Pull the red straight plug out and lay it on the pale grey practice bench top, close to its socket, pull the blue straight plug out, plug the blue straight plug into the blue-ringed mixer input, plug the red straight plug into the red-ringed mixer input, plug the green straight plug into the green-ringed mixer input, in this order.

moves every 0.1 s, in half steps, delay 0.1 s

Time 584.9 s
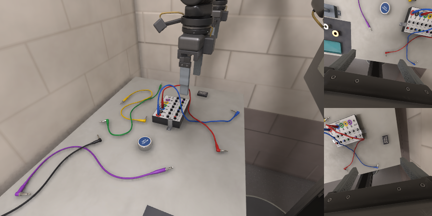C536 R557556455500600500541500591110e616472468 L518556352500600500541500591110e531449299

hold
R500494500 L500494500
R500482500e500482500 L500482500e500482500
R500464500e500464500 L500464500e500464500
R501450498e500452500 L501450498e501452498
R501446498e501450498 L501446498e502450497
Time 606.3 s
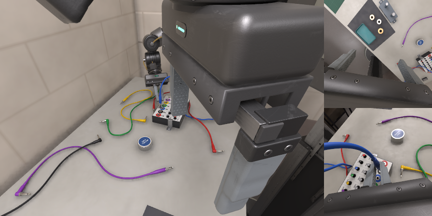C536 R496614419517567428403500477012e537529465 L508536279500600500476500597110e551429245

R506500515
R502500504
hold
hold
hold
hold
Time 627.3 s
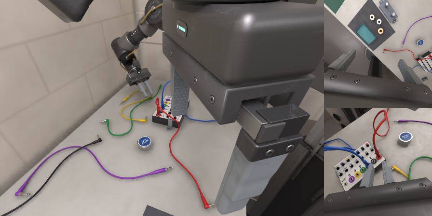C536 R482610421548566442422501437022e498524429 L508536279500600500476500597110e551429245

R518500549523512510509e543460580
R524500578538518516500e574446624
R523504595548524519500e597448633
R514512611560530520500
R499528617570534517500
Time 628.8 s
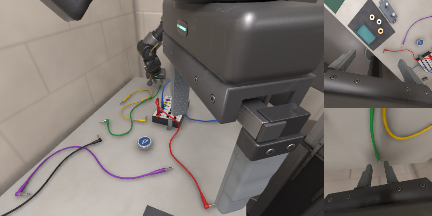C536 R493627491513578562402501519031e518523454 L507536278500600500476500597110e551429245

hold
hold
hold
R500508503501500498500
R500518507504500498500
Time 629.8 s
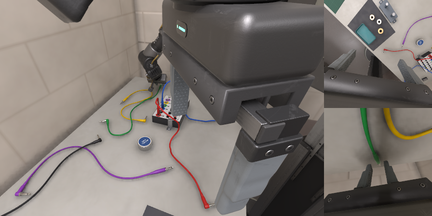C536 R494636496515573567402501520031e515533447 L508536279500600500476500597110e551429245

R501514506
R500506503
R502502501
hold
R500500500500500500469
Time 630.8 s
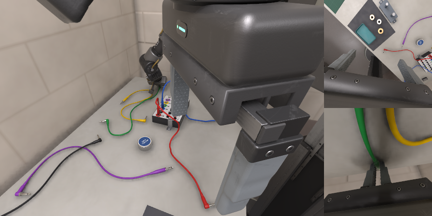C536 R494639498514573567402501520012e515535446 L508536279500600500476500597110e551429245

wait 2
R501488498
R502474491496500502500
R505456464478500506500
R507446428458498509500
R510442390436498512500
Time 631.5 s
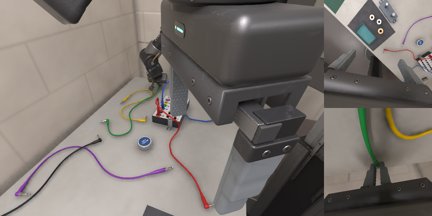C536 R495631491511582557402500520012e521523456 L507536279500600500476500597110e550429245

R511444366422496514500
R511446356415496513500
R510446354412494514500
R508452366409494514500
R509456379408494513500
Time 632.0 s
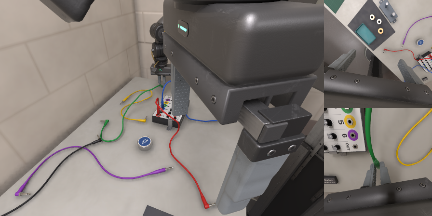C536 R497618457499600491401501515011e543508473 L508536279500600500476500597110e551429245

R510462394408494513500
R510466410412494511500
R510476427426496509500
R509486439444496508500
R504500448465498506500
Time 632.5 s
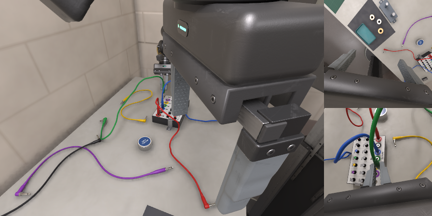C536 R500611435493573432401501511011e548509474 L508536279500600500476500597110e551429245

R500510457482500504500
R498512469
R500510480497500500500
hold
R501502498
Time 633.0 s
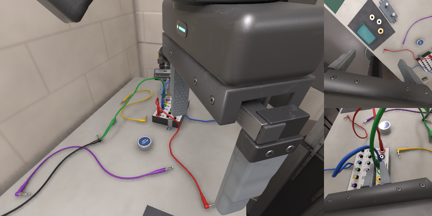C536 R500614429493567426401500510011e545512473 L508536278500600500476500597110e551429245

hold
hold
hold
hold
hold
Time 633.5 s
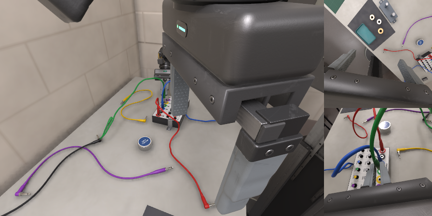C536 R500614429493567426401500510011e545512473 L508536279500600500476500597110e551429245

hold
hold
hold
hold
hold
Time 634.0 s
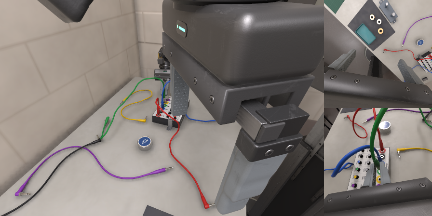C536 R500614429493567426401500510011e545512473 L508536279500600500476500597110e551429245

hold
hold
hold
hold
hold
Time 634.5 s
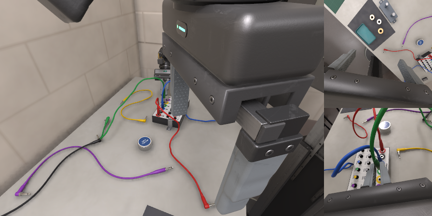C536 R500614429493567426401500510011e545512473 L508536279500600500476500597110e551429245

R501504498503500500500
R501510498
R501516498503500500500
R503520500
R501520498
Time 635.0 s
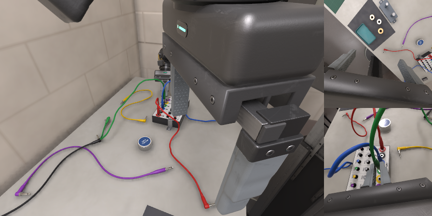C536 R500617428493568427401501510011e544513472 L508536279500600500476500597110e551429245

R500518500
R500514500
R500508500
hold
hold
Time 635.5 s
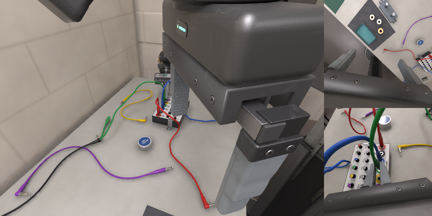C536 R500619428493568427401500510011e543515472 L508536278500600500476500597110e551429245

hold
hold
R500506500
R500510500
R500518500
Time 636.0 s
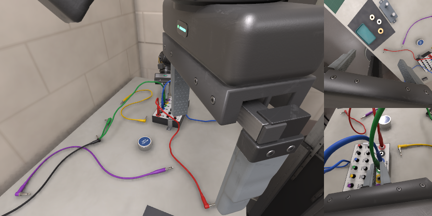C536 R500620428493568427401500510012e543515471 L508536278500600500476500597110e551429245

R500524500503500500500
R500526500
R501530498
R500530500
R500524500
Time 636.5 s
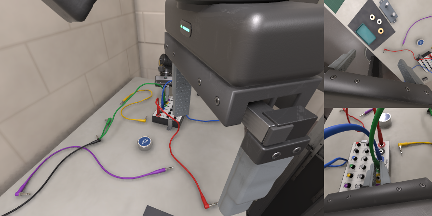C536 R500624428492568427401500510011e541519470 L508536278500600500476500597110e550429245

hold
hold
hold
hold
R500510500
R500504500
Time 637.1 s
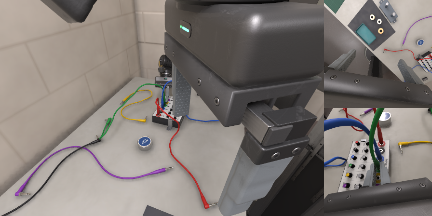C536 R500624428492567426401500510011e541519470 L508536278500600500476500597110e550429245

R500500500
R500496500
hold
hold
R500496500500500500510
R500498500
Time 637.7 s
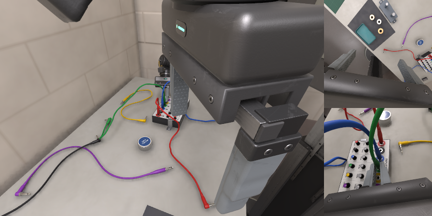C536 R500624428493569428401500510011e541518470 L507536279500600500476500597110e551429245

hold
hold
R501494506
R502488514
R504474528
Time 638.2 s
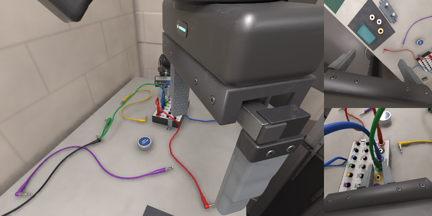C536 R500623430493568427401500510022e542517471 L508536278500600500476500597110e551429245

R504460541
R506446555
R506440562
R507440563
R505444559
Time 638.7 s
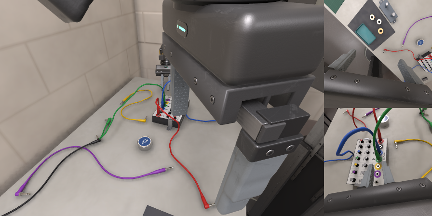C536 R501610443493569428401500511022e549509474 L508536279500600500476500597110e551429245

R505456546
R503472530
R500486513
hold
hold
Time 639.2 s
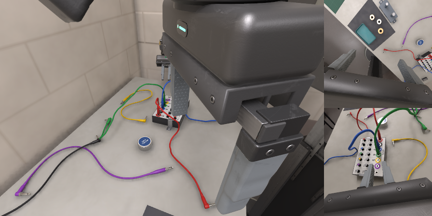C536 R502603450493568427401500510022e552507476 L508536279500600500476500597110e551429245

hold
hold
hold
hold
hold
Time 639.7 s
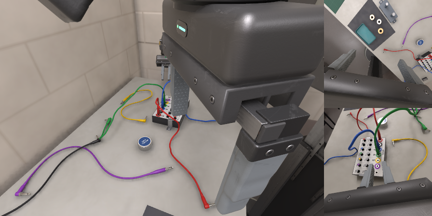C536 R502603450493568427401500510022e551507476 L508536279500600500476500597110e551429245

hold
hold
hold
hold
hold
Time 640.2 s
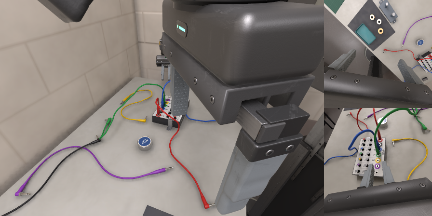C536 R502603450493568427401500510022e551507476 L508536279500600500476500597110e551429245

done
